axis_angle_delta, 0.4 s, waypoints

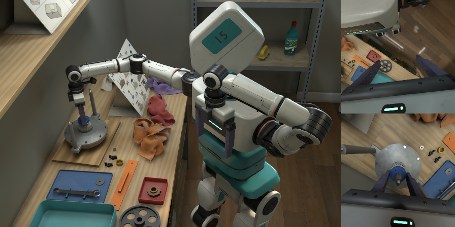R 416 -640 152, 0 0 -100, 33 95 0, 57. L 271 139 447, 0 0 -100, 0 100 0, 128. Base. Camera 951 866 1330, -46 -65 -61, -80 60 -4

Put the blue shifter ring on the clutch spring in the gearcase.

right position: 0.0 0.0 -0.1; rotation: 0.60 0.79 0.12 0.1; gripper: 7.2
left position: 0.0 0.0 0.0
base: 0.0 0.0 0.0
